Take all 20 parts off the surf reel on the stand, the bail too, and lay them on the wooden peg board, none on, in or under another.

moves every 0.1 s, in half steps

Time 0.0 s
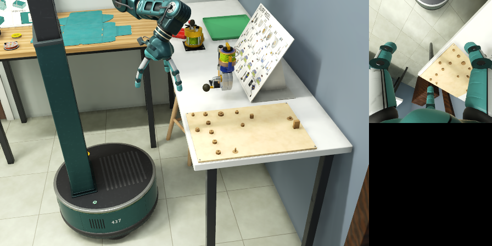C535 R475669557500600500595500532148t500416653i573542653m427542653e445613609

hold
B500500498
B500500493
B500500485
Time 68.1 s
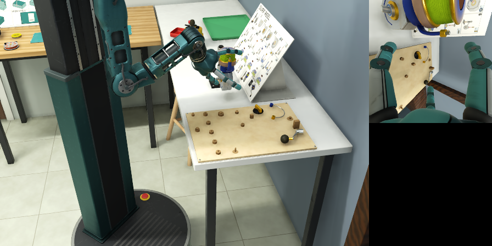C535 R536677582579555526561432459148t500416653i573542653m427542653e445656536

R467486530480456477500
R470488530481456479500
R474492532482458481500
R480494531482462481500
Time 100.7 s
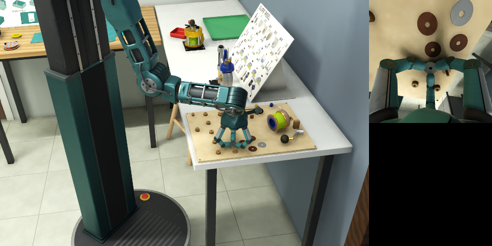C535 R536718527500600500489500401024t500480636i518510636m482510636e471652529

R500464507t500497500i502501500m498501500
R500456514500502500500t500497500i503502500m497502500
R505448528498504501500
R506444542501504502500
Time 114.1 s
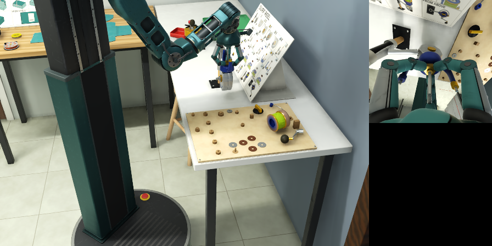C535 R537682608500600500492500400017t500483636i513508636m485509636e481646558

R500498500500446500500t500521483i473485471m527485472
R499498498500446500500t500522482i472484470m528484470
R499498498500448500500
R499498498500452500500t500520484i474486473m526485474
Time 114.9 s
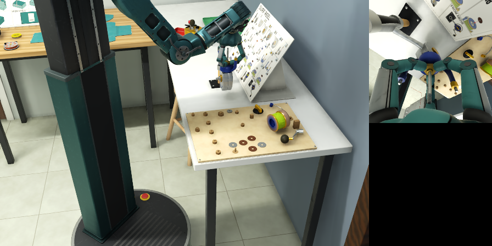C535 R537682609500600500540500408017t500483636i513508636m485509636e489641560

Rt500521483i473485471m527485472
Rt500515489i479489482m521489482
R499496498t500506497i492496495m508496495
R499492498t500499500i500500501m500500501
R499488498t500498500i501501500m499501500
R499488498t500498499i502501499m498501499
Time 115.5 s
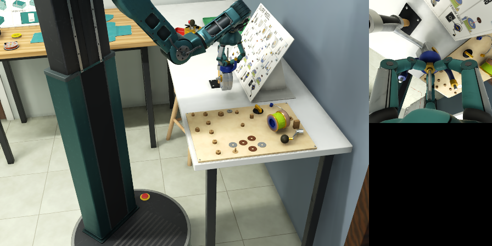C535 R537680609500600500540500408020t500481636i515509637m484509637e489641561

R499488498t500498499i502501499m498501499
R500492500t500495500i506503500m495503500
R500492500t500490501i510506500m491505500
R500492500t500487504i514508504m487507505
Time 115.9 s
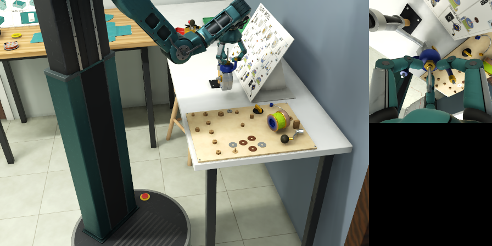C535 R537678608500600500540500408035t500473637i522513637m477513636e489641561

R499494498t500486509i516509511m485509512
R498498494t500483515i516509515m484509515
R497500492500502500500t500482512i516509511m484509511
R497500492t500481507i515509506m485509505
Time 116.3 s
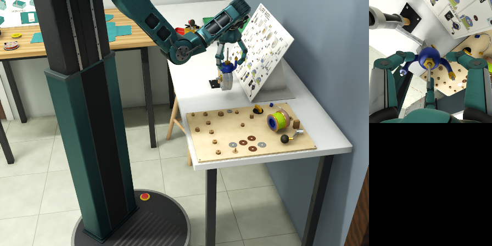C535 R536678608500600500539500408075t500454651i540523651m460523651e489641560

R497500492499504498500t500487501
R497500492t500492500
R498498494500504500500t500498500
R498498494500506500500
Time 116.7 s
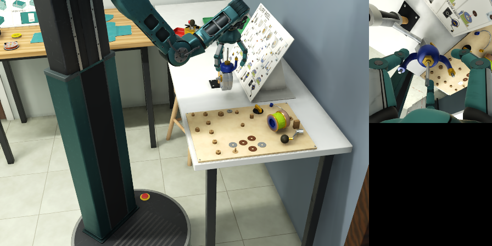C535 R536678606501600500537500407099t500441653i550529653m450529653e488642559

R498500494500508500500
R497500492499508498500
R497500492497508499500
R497498492499508498500
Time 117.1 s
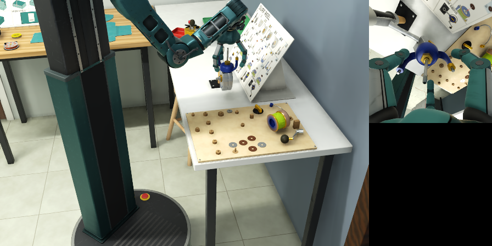C535 R535678604501600499531499405099t500442653i550529653m450529653e486643558

R498498494499508498500
R498500494500510500500
R498500494500512500500
R497500492499512498500
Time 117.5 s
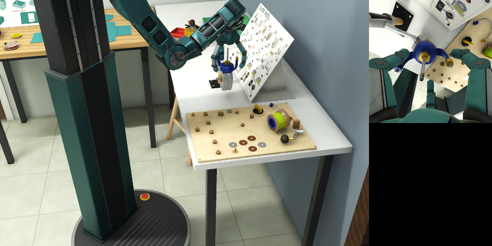C535 R535677603502600499524499403099t500442653i550529653m450529653e485644557

R497500492499512498500
R497498492499512498500
R497498492499514498500
R498500494499516498500
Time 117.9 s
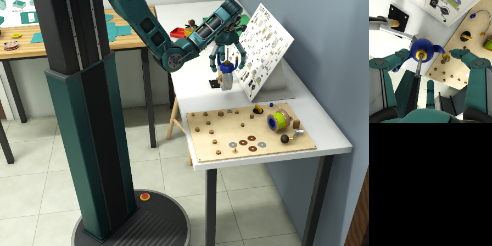C535 R535677601503600498514497401099t500442653i550529653m450529653e483646556

R497500495499516498500
R498498494498516497500
R497500492498518497500
R497500492499516498500
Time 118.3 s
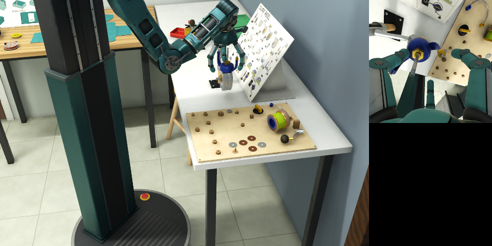C535 R534677600504600496500496400099t500442653i550529653m450529653e480647555

R498500497500510500500
Rt500500499
hold
hold
R499500491501500497500
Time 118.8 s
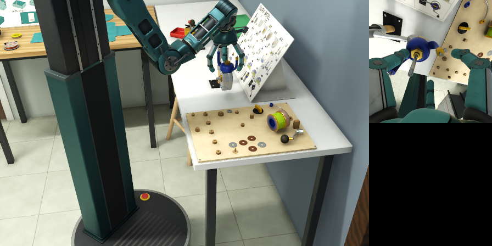C535 R534677600504600496497496400099t500442652i550529653m450529653e479648555

R496500483503500493500
R495504479507500493500
R496506476510498493500
R498508472514498495500t500503501
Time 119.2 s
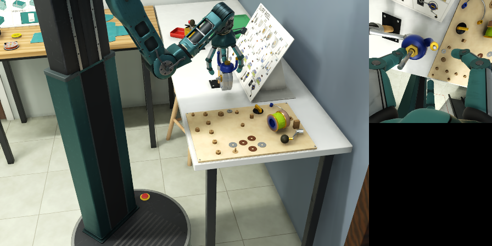C535 R533678597508600500497500400102t500438652i550529653m450529653e475650551

R501510470519500499500t500506501
R509510467519502506500t500509501
R520508469515502512500t500512501
R534504479508502516500t500513501
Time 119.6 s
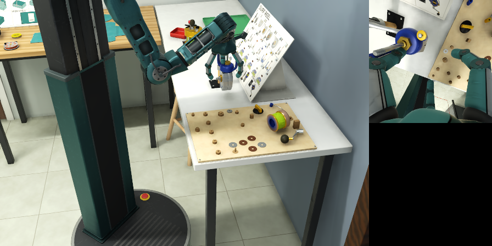C535 R532679592506599513499513401103t500435652i550529653m450529653e473651546

R548502492501504519500t500512500
R546500510492506517500
R526496524487504516500t500498500
R506490527481502508500t500495500
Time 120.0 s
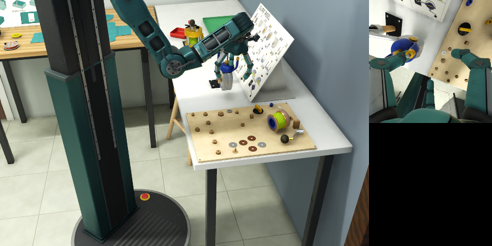C535 R540679592491599511497511401094t500450652i550529653m450529653e485646549

R496488527478500500500t500492500
R487490528481498494500t500489500
R477492527485498488500t500488500
R466496518492496484500t500489500
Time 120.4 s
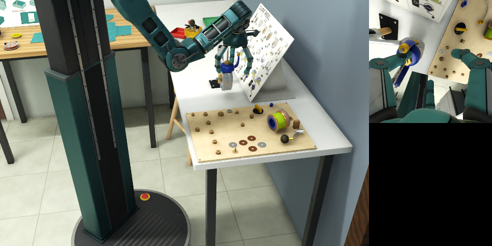C535 R540677596496600497495497400098t500443653i550529653m450529653e486645555

R460500505498496482500t500492500
R467502491505496482500t500498500
R478506479513498484500t500502500
R492510474518498490500t500505500
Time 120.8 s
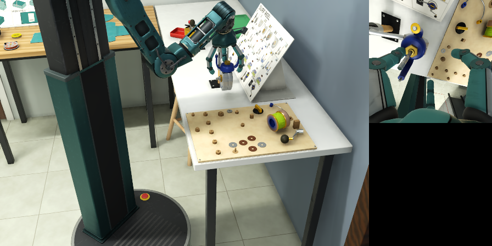C535 R533677596509600500497501400104t500434652i550529653m450529653e476650551

R501512473519498499500t500507500
R510510472519500506500t500511501
R519508470515502512500t500513501
R533504478508502516500t500515501
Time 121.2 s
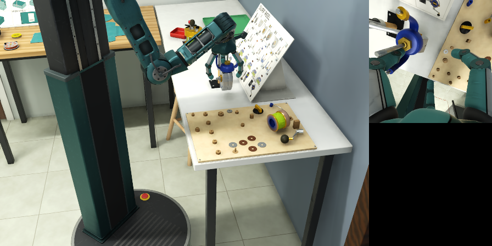C535 R532680592505599514500514401104t500435652i550529653m450529653e473652546

R545502489501504519500t500514500
R551498504492508517500t500513500
R537496523487506516500
R513492530482504510500t500496500
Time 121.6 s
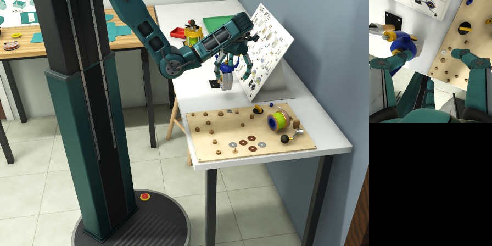C535 R540679592491599511498511401094t500449652i550529653m450529653e485646549

R496488527478502500500t500493500
R482488524480500492500t500490500
R479492522485498488500t500490500
R468498517493496486500t500489500
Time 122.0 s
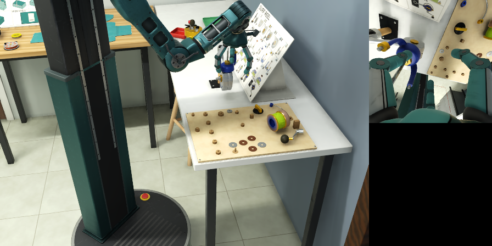C535 R540677596496600497495497400096t500446652i550529653m450529653e486645555

R460500508498494482500t500490500
R462502494504496481500
R473504482512496485500t500501500
R490510471519498492500t500503500
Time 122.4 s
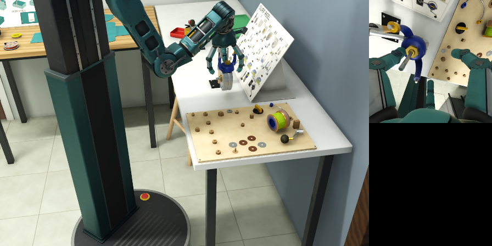C535 R533677596509600500497500400103t500436652i550529653m450529653e476650551

R501512470521498498500t500505500
R511512470519498506500t500509501
R520508472513500513500t500512501
R533504480507504517500t500514501
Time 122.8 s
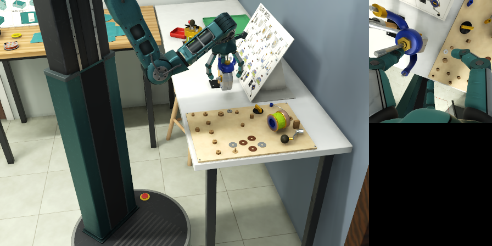C535 R532679592506599513500513401105t500433652i550529653m450529653e473651546

R544502490501506519500t500514501
R550498502494508516500t500515501
R552494516486510512500t500512500
R533494531481508508500
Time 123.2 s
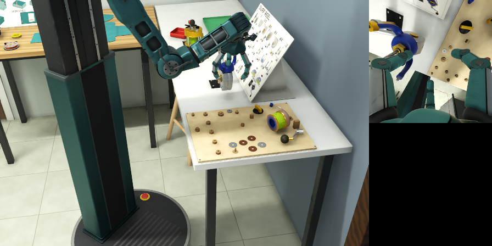C535 R539679591492599512499511401094t500450653i550529653m450529653e484647549

R507492532478506503500t500496500
R485488527479502495500t500492500
R475490520484500487500t500490500
R469496514492498484500t500489500
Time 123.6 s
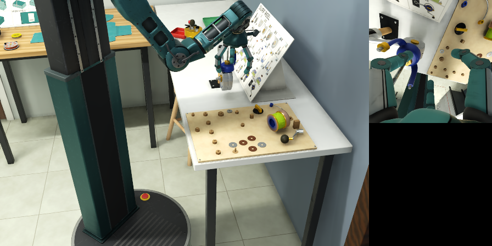C535 R540677596496600497495497400094t500450652i550529653m450529653e486645554

R460500508498496482500t500488500
R456504496503494483500t500494500
R467506484512494485500
R484508472519496492500t500503500
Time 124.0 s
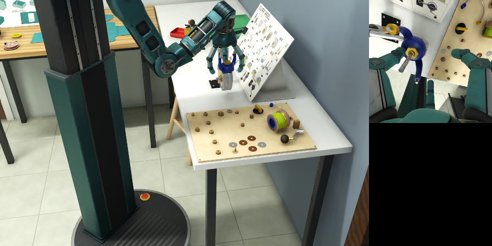C535 R534677597507600498496499400104t500435652i550529653m450529653e476650551

R500510468521498498500t500504500
R513510469519498506500t500505500
R521508474515500512500t500509501
R533504480508502516500t500512501
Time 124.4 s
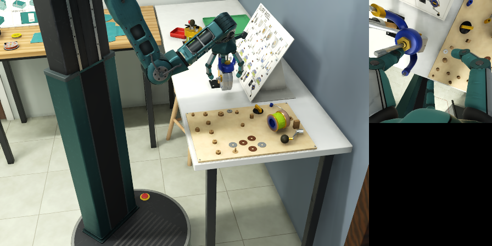C535 R532679592504599514500514401105t500433652i550529653m450529653e473651546

R544500490501504519500t500513501
R549498501492508517500t500513500
R552496513486512512500t500513500
R549494522482514505500t500508500
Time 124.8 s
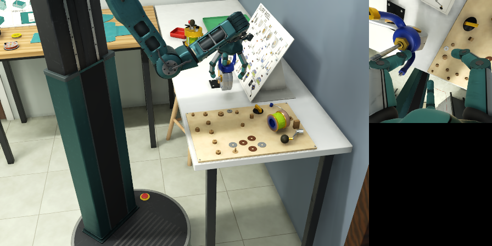C535 R534679591491599512503512401096t500447652i550529653m450529653e483647548

R537492540478514503500t500498500
R504494541474508498500t500495500
R479490533480504489500t500490500
R462492516489502483500t500487500
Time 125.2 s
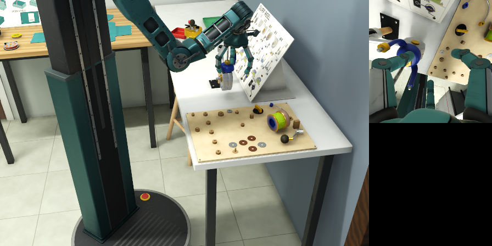C535 R540677597496600497497497400093t500452652i550529653m450529653e486645554

R458498502498498482500t500487500
R465504488505498482500t500496500
R479506480512498485500t500501500
R492510474516498492500t500503500
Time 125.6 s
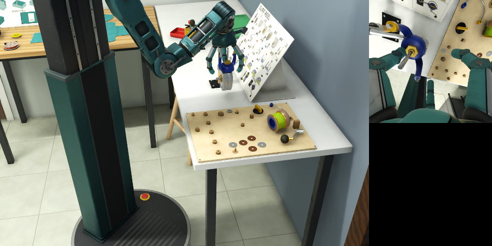C535 R533677596509600500497501400103t500436652i550529653m450529653e476650551

R501512473519500499500t500505500
R509510470519500506500t500507501
R517508469516502509500t500510501
R520504479509504506500t500510501
